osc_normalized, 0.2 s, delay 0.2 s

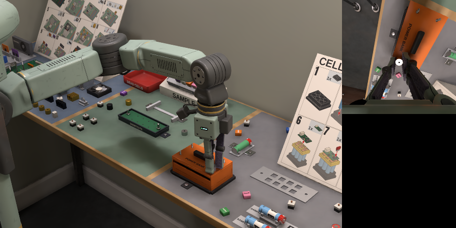R 407 -517 74, 0 0 -100, 100 -1 0, 15. Base. Camera -648 -953 856, 78 40 -49, 43 -90 -5

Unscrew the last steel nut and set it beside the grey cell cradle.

[0.004, -0.005, 0.000, 0.000, 0.000, 0.711, 0.87, 0.000, 0.000, 0.000]
